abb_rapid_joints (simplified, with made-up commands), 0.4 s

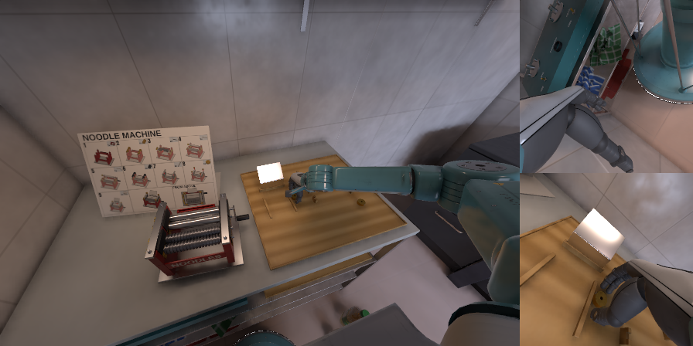R joints 71 57 -90 107 31 -61 79, 523 -286 830, 0 0 -100, 98 -18 0, 41, tips 15 19 124, 24 75 125, 6 75 125. L joints -55 20 0 110 0 -35 1, 25 337 610, -38 27 -89, -88 21 43, 96, tips 15 12 123, 21 -106 124, 4 -106 125. Torso joints 299. Base. Head -17 43. Camera 150 -24 1359, 69 -22 -69, -30 -95 0
T_ROB_R: MoveAbsJ [71.3,56.5,-90.2,106.9,30.7,-61.4,79.3], v10, fine, tool0;
T_ROB_R: g_MoveTo 40.6;
T_ROB_R: Set_thumb [15.3,19.0,124.1];
T_ROB_R: Set_index [23.8,74.5,125.4];
T_ROB_R: Set_middle [6.0,74.7,125.3];
T_ROB_L: MoveAbsJ [-54.9,20.3,-0.3,110.0,-0.3,-35.2,0.9], v10, fine, tool0;
T_ROB_L: g_MoveTo 96.0;
T_ROB_L: Set_thumb [15.2,12.0,123.1];
T_ROB_L: Set_index [21.2,-105.7,124.2];
T_ROB_L: Set_middle [4.1,-106.2,125.3];
Set_torso [299.3];
Set_base [0.0,0.0,0.0];
Set_head [-17.3,43.5];

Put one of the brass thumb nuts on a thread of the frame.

T_ROB_R: MoveAbsJ [70.8,56.3,-90.3,106.4,30.1,-60.9,79.6], v10, fine, tool0;
T_ROB_R: g_MoveTo 39.2;
T_ROB_R: Set_thumb [15.4,20.5,124.1];
T_ROB_R: Set_index [23.8,73.1,125.4];
T_ROB_R: Set_middle [6.0,73.3,125.3];
T_ROB_L: Set_thumb [15.1,12.0,123.1];
